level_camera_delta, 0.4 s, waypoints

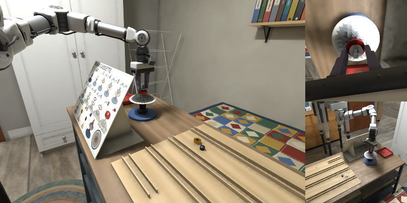R -43 219 730, 0 100 -1, -72 -1 -69, 38. Base. Camera 377, 1 38 93, 100 -3 0

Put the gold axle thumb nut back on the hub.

R513456486500499500500 B500500500
